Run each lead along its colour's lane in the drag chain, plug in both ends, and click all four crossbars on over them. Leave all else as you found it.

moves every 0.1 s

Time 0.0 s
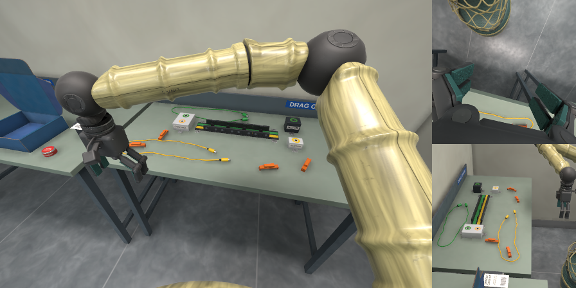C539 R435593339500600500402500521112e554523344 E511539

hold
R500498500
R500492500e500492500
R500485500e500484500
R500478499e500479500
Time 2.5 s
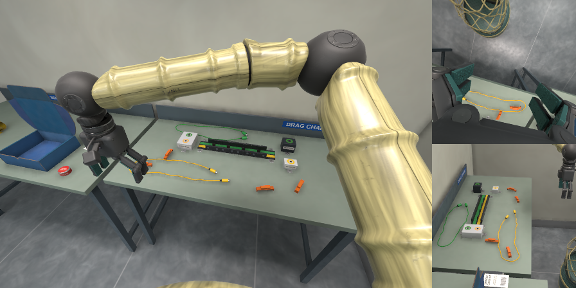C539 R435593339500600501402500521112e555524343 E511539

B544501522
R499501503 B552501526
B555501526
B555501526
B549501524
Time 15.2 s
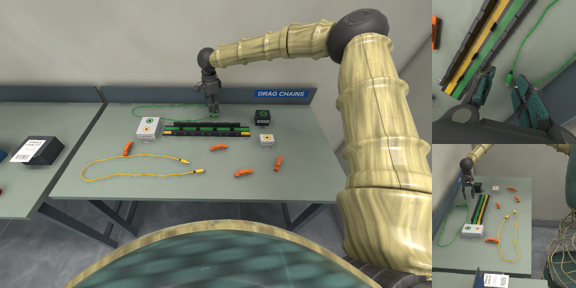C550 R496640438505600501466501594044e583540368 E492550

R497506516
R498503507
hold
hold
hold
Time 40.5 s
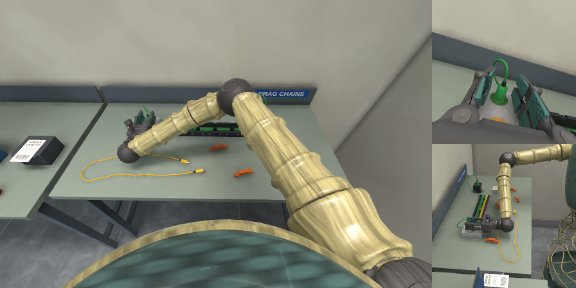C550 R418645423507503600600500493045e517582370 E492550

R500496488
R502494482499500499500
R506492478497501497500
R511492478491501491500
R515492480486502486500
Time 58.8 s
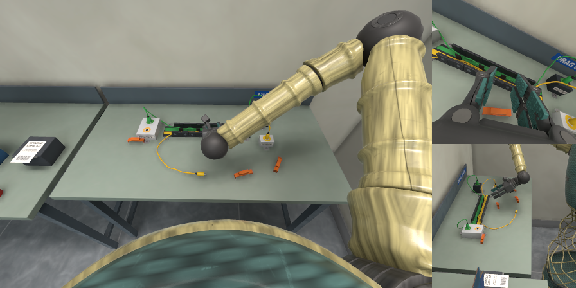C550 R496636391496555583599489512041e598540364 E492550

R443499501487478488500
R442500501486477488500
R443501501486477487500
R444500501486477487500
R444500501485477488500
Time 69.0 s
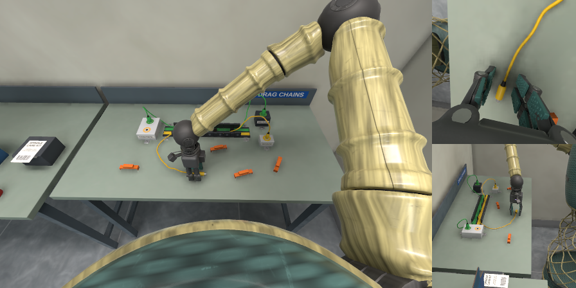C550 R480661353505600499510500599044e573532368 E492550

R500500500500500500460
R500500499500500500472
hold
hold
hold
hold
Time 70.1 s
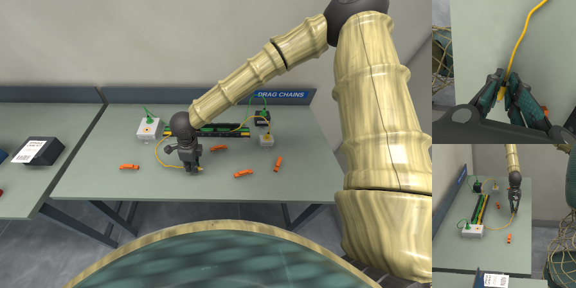C550 R476653357502600499518500598015e574529367 E492550

R467487525502517509500
R461489529503520510500
R459488531505521512500
R457487530507522514500
R456487529509521516500
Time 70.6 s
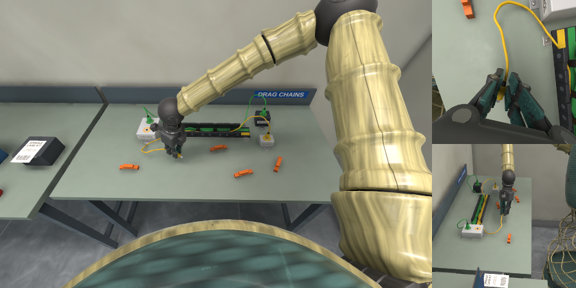C550 R455647373482598511553500585015e568529367 E492550

R457488525512519517500e483498501
R459489522514517517500e484502502
R463490518516515518500e487510504
R468491516517512518500
R472492517518510517500
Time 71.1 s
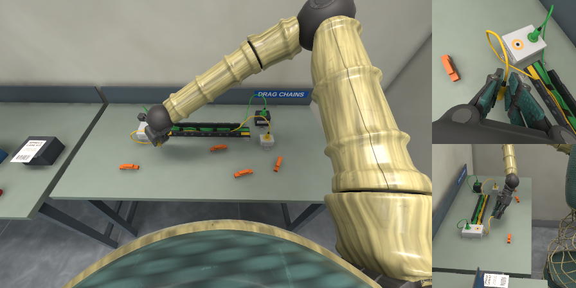C550 R435641384462582543574500567015e560532369 E492550

R474493520519508517500
R476494523520507517500
R479494524520506517500
R482495525521505516500
R483495526521505516500
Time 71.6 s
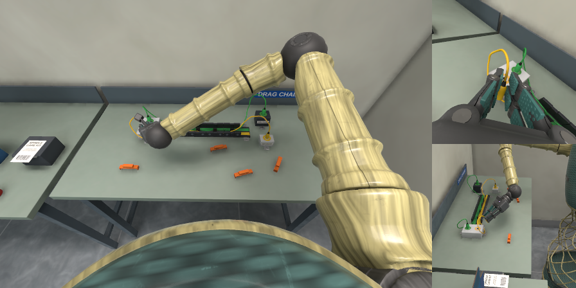C550 R424638397450548572582500557015e558553374 E492550

R484495526521504515500
R486496525521503514500
R489499519519502512500
R493502512516502510500e489529501
R497504505512501508500
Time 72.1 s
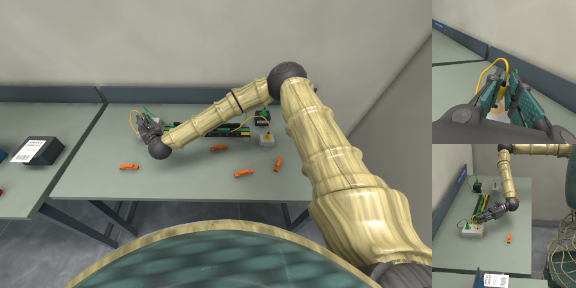C550 R419637408447511584585500553015e554572376 E492550

R498503501508500505500
R499502499504500502500
hold
hold
R501505500
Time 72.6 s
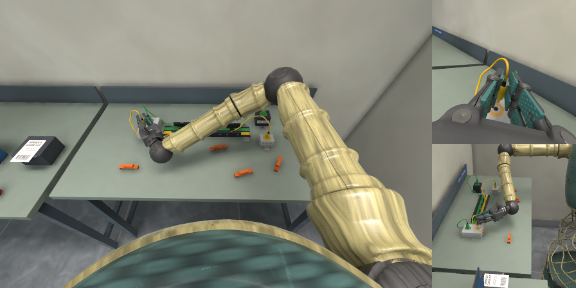C550 R418638408447505585585500553015e552577376 E492550

R501510500501500501500
R501513500
R500513499
R500512499
R500511500
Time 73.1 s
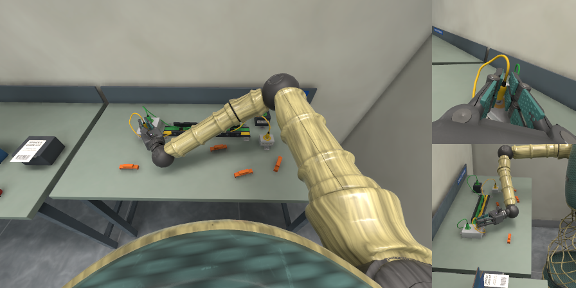C550 R419643408447503585585500553015e552582376 E492550

R500513500
R499515500
R499518500
R499518501
R499517501
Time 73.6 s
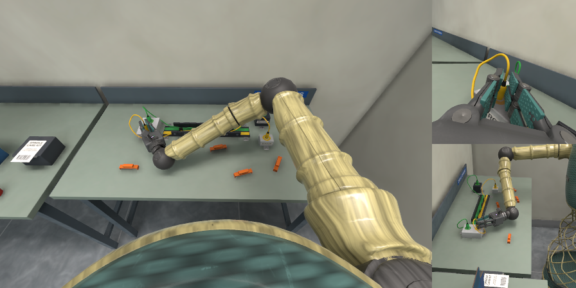C549 R418646409447501585585500553015e550585376 E492550

R499515501
R499508501
R499501501
R499499500
hold
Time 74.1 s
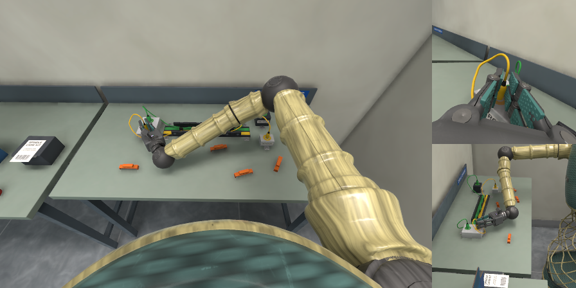C550 R419645408447503585585500553015e552583376 E492550

hold
R500500500500500500529
hold
hold
hold
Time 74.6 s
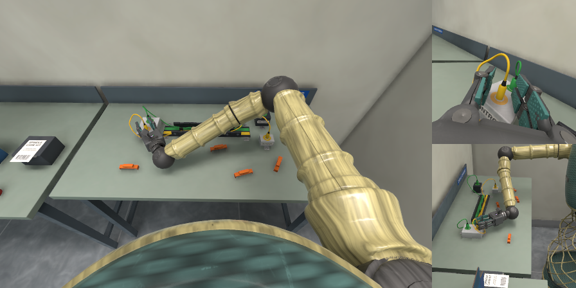C550 R419646408447503585585500553044e551583376 E492550

hold
hold
R501499497
R504497493
R508495487499500499500e504494500
R512494481e508489501
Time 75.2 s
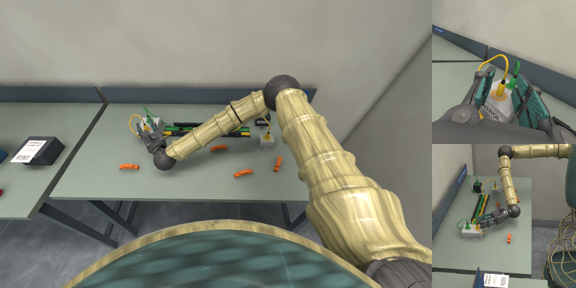C550 R421645404447505585585500553044e553583376 E492550

R514494478499502494500e505486501
R515496478497506486500e498480501
R514493479495508480497
R513496478492508477500
R513496478490507475500
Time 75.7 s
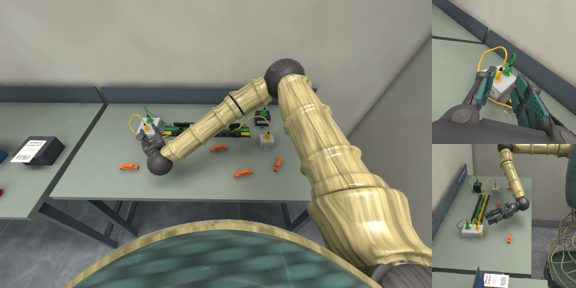C550 R429642392461527588587478545041e551570376 E492550

R512497478489505474500
R509497476487502474500
R506497475485500475500
R502497475484498476500
R496498476483496477500
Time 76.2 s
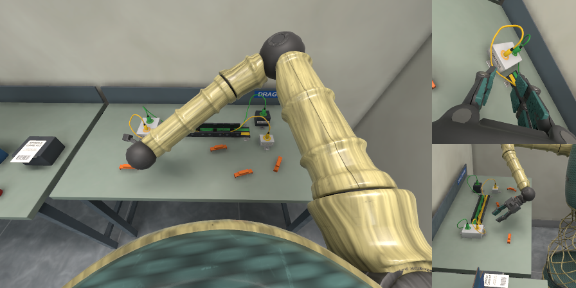C550 R433641380481561577571454554041e544553374 E492550

R490499477482493479500
R486500478481491481500
R482501481480490482497
R480501485479488484500
R478501486479486486500
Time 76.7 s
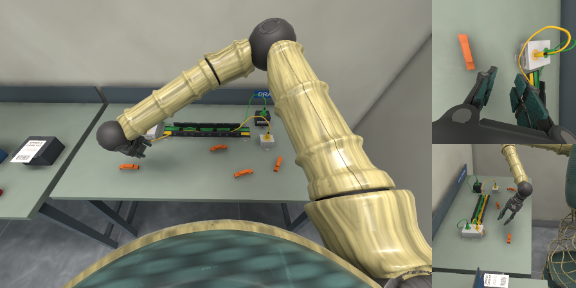C550 R424641370495588548543459580038e535545372 E492550

R478502488478485489500e490512501
R478502489478484491500e492521503
R478502490478483493500e491525503
R478502490480484495500e489525502
R479502490482486497500
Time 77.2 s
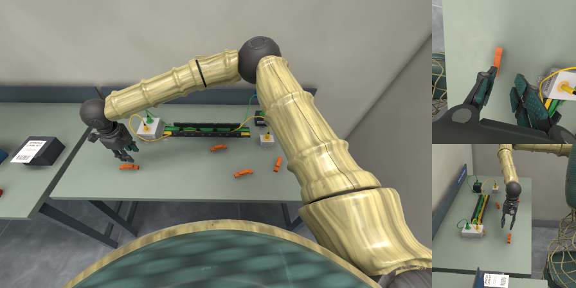C550 R412642364500600510512491599038e529555372 E492550

R482501491487489499500
R485501494493494500500
R491501496
R496500498
hold
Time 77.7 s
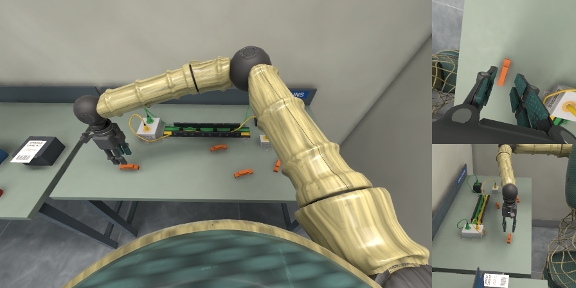C550 R407643361500600500504500600038e524561372 E492550

hold
hold
R500504500
R500509500
R501516500500499500500
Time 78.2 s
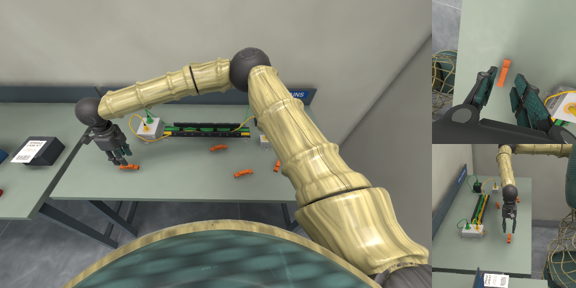C550 R407645362500600500504500600038e524561372 E492550

R501522500
R501524499
R501521499
R500515500
R500510500
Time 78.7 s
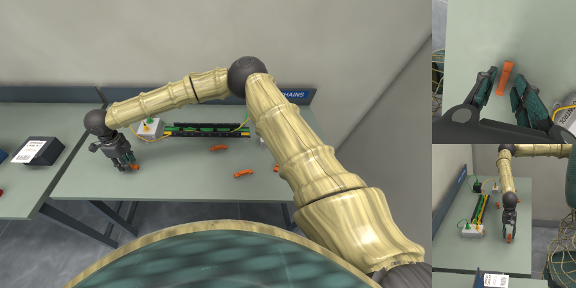C550 R407656361500600500503500600038e523567372 E492550

R500505500
hold
hold
R500500500500500500462
hold
hold
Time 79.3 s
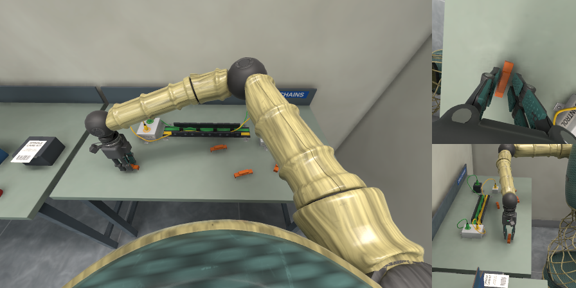C550 R408657362500600500503500600017e523568372 E492550

hold
hold
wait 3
R501494500
R503487500
R510481502500502500500
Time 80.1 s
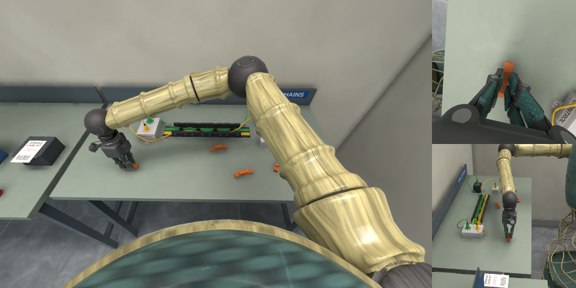C550 R408654362500600500503500600013e524566372 E492550

R520479504500505500500
R532483507500513500500
R541490510499521499500e540492506
R547494513499528499500e545492505
R550494516500533499500e549492504
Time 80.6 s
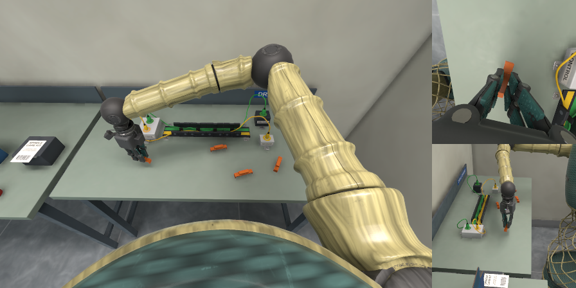C550 R426647366500600500533500595013e542559375 E492550

R549493522500535499500e549492502
R546495528499535499500e546493500
R540496536499535499500
R532495542500534500500
R524495547500534500500
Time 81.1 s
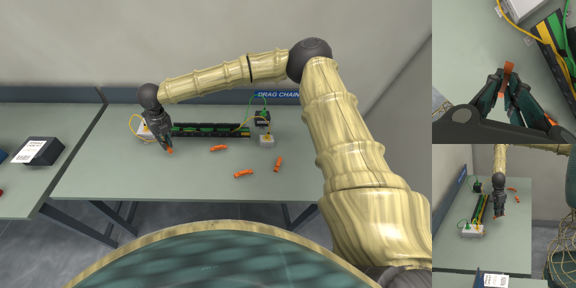C550 R449644382500600500583500555013e565556374 E492550

R518496550500534499500
R512498552501534499500
R508499550501531500500
R506502545501522500500e498508501
R505506539501513500500
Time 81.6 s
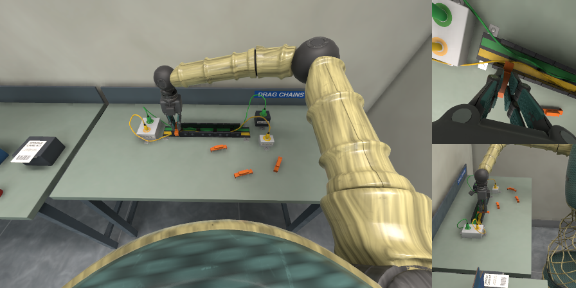C550 R456643408500600499600500502013e567557374 E492550

R503508527501506500500
R501505516
R499503506
R499501502
hold
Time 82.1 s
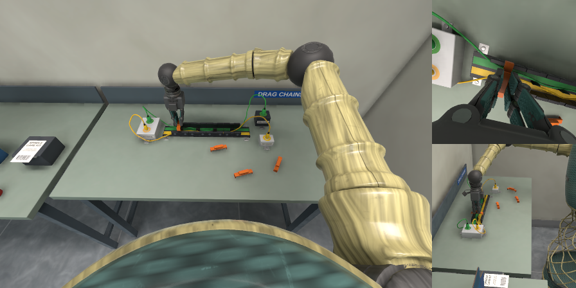C550 R457645417500600500600500496013e566559375 E492550

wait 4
R499499499
hold
hold
hold
R501504499500500501500
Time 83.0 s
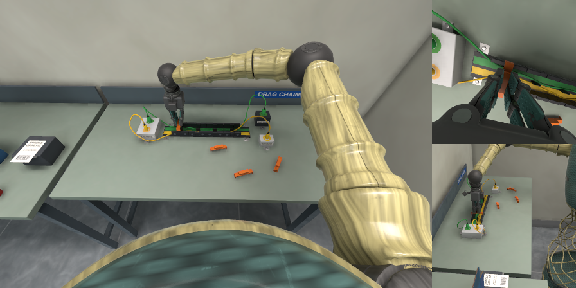C550 R457645417500600500600500497013e565559375 E492550

R502508498500500502500
R502510499500500502500
R501509500500500502500
R500509500
R500508499
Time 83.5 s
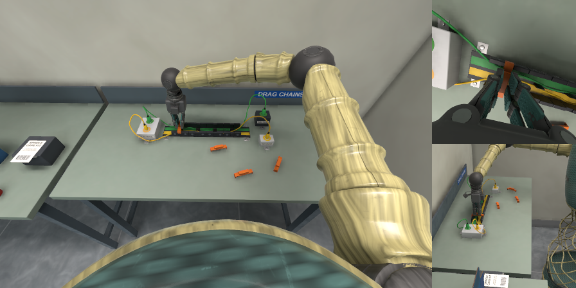C550 R457650416497600500600503497013e568562375 E492550

R501506499
R502505499
R503505500
R503503500499500499500
R502503499499500498500
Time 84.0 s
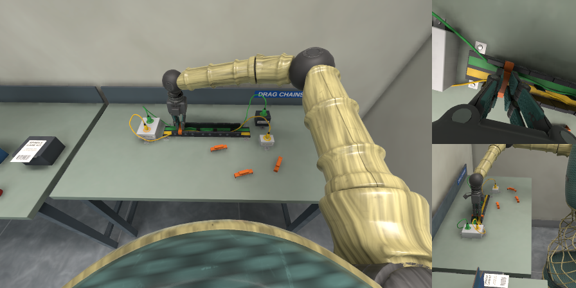C550 R458651416497600500600503497014e568563375 E492550

R501505499499500497500
R500509499
R499513499
R500515499
R500514499
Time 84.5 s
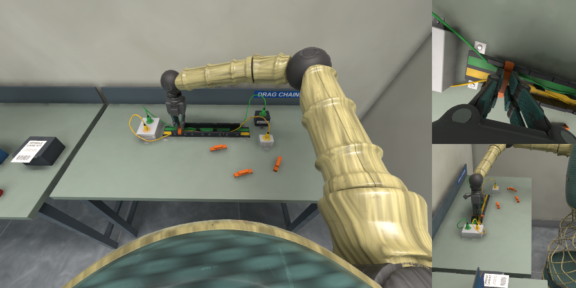C549 R457652417499600500600501497013e565563376 E492550

R500507499
R500499499
R500498499
hold
hold
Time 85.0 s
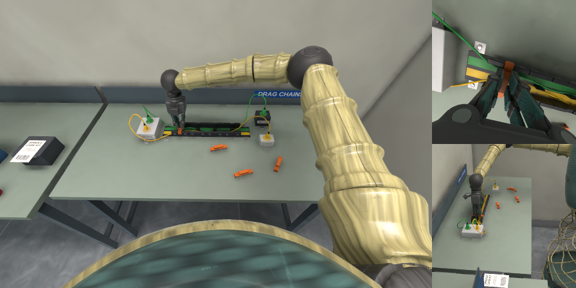C550 R458651416499600500600501497013e566562375 E492550

R500498499499500499523
hold
hold
hold
R500497500
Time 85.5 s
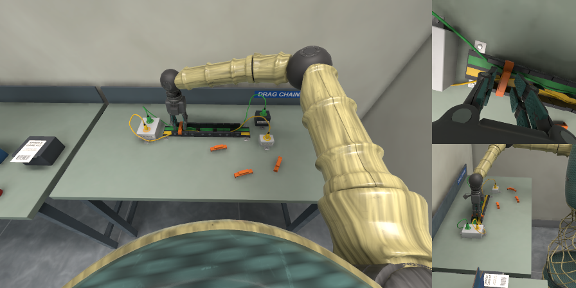C550 R458651416500600500600500497037e566562375 E492550

R500492500
R501484499
R503476497
R509474494500503500500
R517479490500509500500
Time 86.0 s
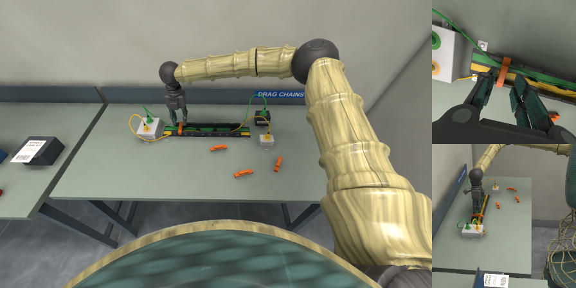C550 R459642415500600500600500495037e569556374 E492550

R525487485500517499500
R531492481499525499500e533490493
R536495478499532500500e539490491
R540497475499536500500e542490489
R542498474500538499500e542490487
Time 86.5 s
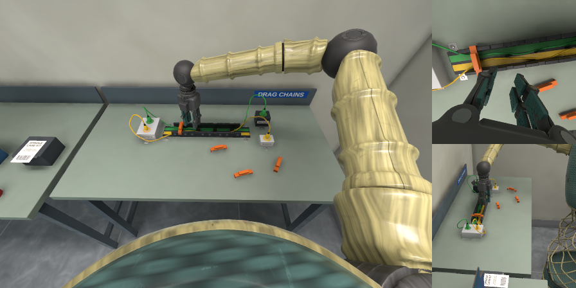C550 R476638404500600500586500449037e587550369 E492550

R542502474500539499500
R541506474499538500500
R538507476499535500500
R534509479499530500500
R527509483500523500500
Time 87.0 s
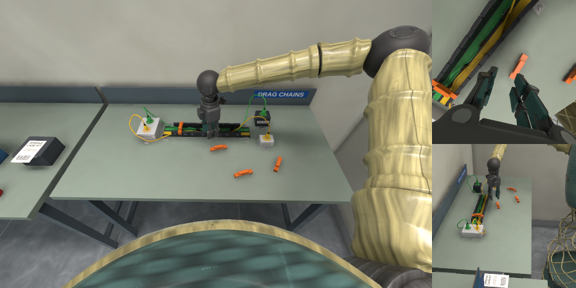C550 R497640391499600500537500407037e608546361 E492550

R520509487499515500500
R514506491499508500500
R509504494
hold
R500500499500500499500
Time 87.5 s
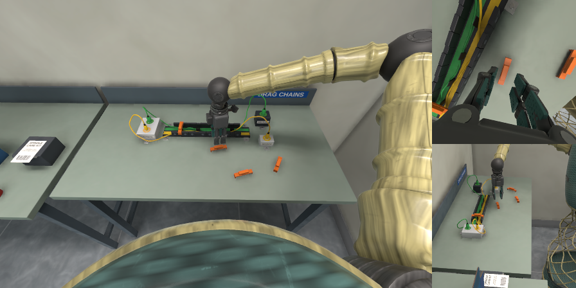C550 R504643386499600500522500403037e614547358 E492550

hold
hold
R500503500
R500508500e502507501
R500517500
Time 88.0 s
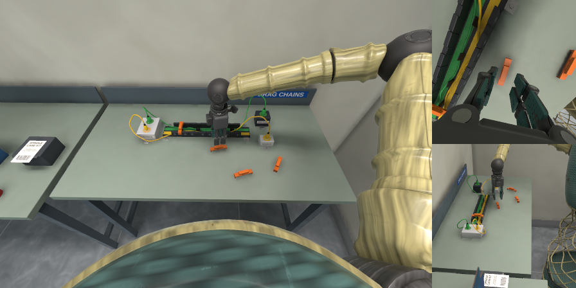C550 R504645387500600500522500403037e614548358 E492550

R501523500
R501523500
R500520499
R500515500
R500510500
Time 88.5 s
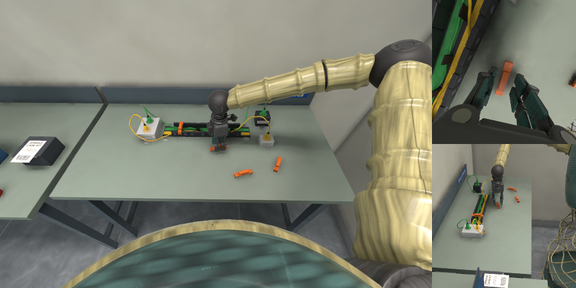C550 R505656386500600500522500403037e612553360 E492550

hold
hold
R499500500500501500464
hold
hold
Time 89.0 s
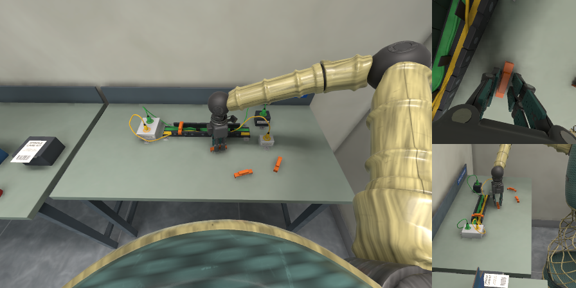C550 R504657387500600500521500402016e612554360 E492550

hold
hold
hold
R500494500
R498487501500499500500
R494482505500496500500
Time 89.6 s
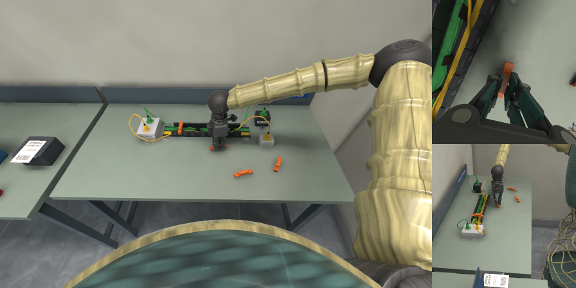C550 R504655387500600500522500402013e612552360 E492550

R490481509500491500500
R486484515500481499500e489497505
R482488519501471499500
R478491522501464500500
R475491524500460500500
